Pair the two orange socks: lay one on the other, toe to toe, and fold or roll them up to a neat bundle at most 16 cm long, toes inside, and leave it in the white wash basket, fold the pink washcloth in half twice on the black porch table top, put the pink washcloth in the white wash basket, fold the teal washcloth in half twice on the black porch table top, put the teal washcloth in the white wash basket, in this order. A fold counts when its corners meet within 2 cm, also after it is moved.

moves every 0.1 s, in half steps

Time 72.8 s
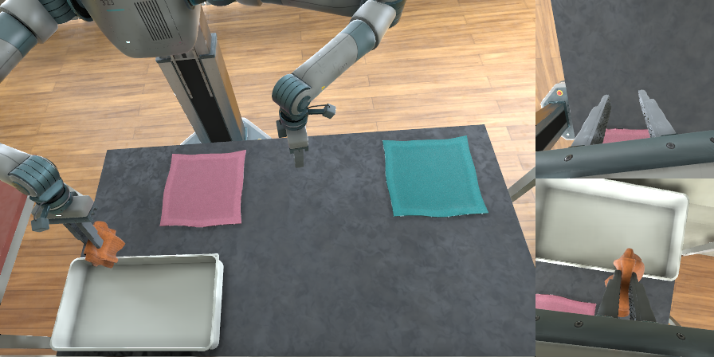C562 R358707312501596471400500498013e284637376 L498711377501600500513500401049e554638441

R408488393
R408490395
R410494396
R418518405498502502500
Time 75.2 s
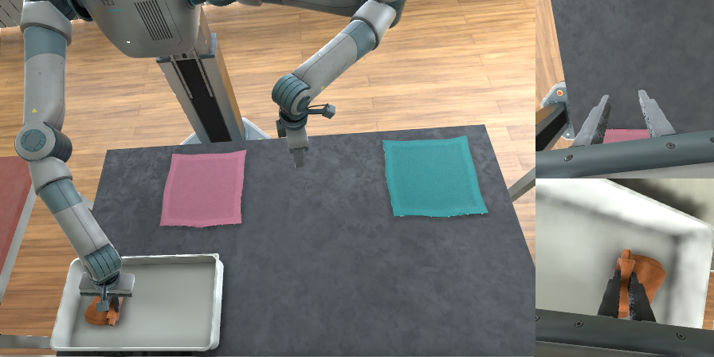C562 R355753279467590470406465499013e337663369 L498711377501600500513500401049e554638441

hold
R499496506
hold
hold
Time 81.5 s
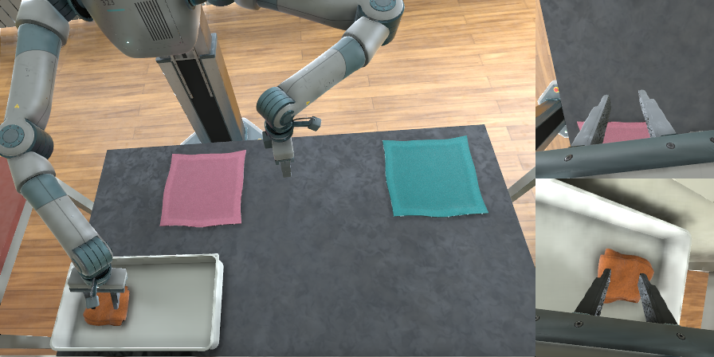C562 R355741280468590470406465498048e329656367 L489712371500600500511500401049e549640430

R502432527511468498500 L409516438498504500500
R502444537514460498500e440454498 L403518435498504500500e437518394
R505454545516456499500 L403516437498504500500
R506466550516454499500 L412514443
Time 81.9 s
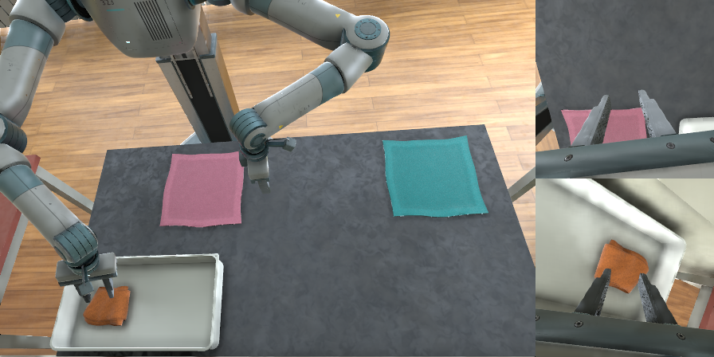C562 R356730286475592470410467473048e317648367 L472716359501600500509500400049e540644414

R506478548516454499500 L423512451500504500500
R506486548516454499500 L434510457
R509488546516454499500 L438510459
R510490550516454499500 L439510462498502502500
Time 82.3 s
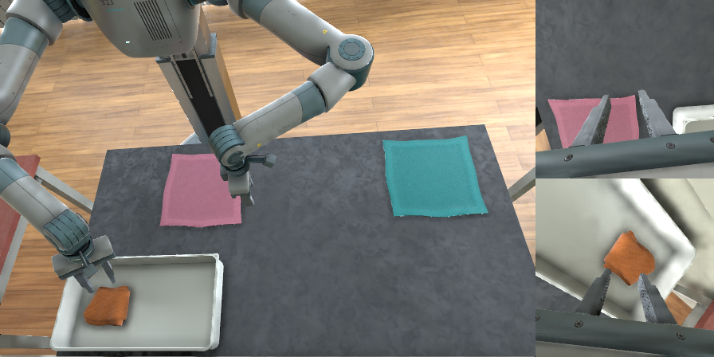C562 R357728293483595473420471447048e308644368 L461718351501600501507501400049e530646402

R510492552516454499500 L439510462
R509494554516454499500 L441510462498504500500
R509494556516454499500 L441510462
R509496556516454499500 L439510462
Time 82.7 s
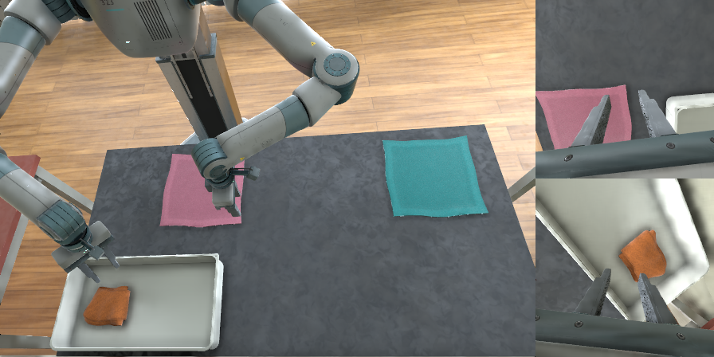C562 R359727301490597477435476428048e302643369 L452720345500600500506500400049e522648394

R509496556516454499500 L439510462500502500500
R509496556516454499500 L439510462
R509494556516454499500 L441510462500502502500e440504458
R509494558516454499500 L441510462498504502500
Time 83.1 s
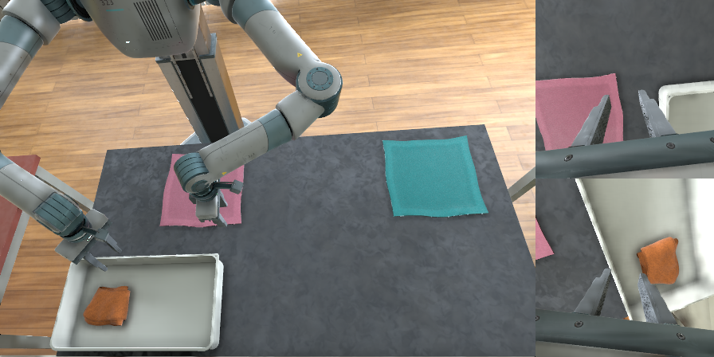C562 R361727311496599485459485410048e297642371 L441722338500600501505501400049e512650387

R509492558516454499500 L442510460
R507492558516454499500 L442510460
R509494556516454499500 L442508460498502500500
R509494558516454499500 L441510462
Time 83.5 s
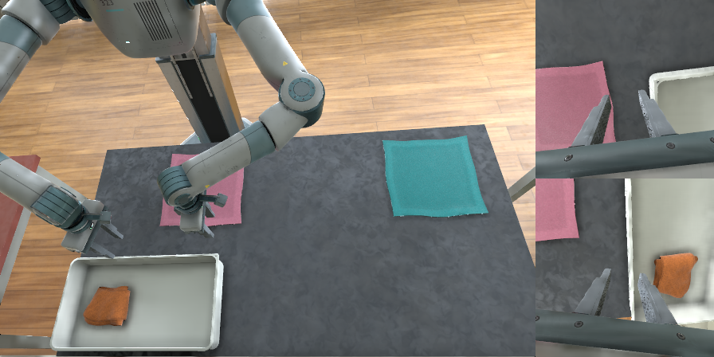C562 R362726320499600494485494401048e294641372 L432724331500600500503500400049e502651381

R507494554516458499500 L443508464500502500500
R506494539512470500500 L460506475500502500500
R502496523506484499500
hold
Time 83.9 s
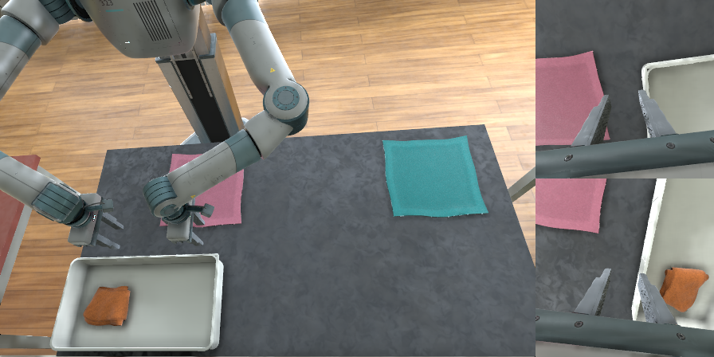C562 R363725326500600500501500400048e293641372 L425726327500600501502501400049e494652377

hold
hold
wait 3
R502498500
hold
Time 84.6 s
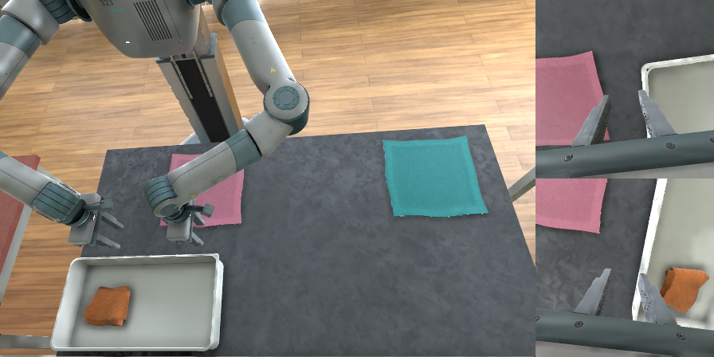C562 R363725326501600500501500400048e293641372 L425726327500600500502500400049e494652377

hold
hold
hold
B497501500
B488504500
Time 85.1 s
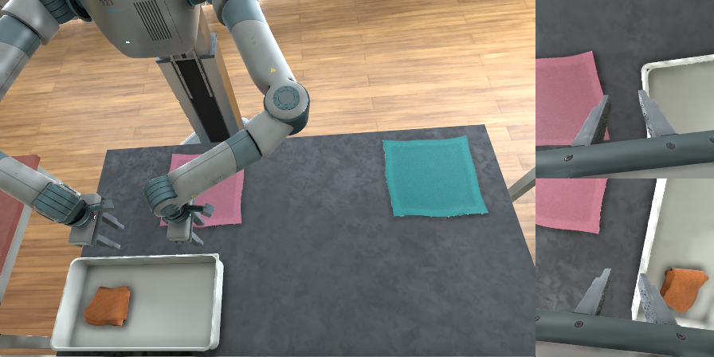C562 R363726326501600500501500400048e293641373 L426726327500600500502500400049e494652377

B475509499
B462515499
B451519499
B444521499
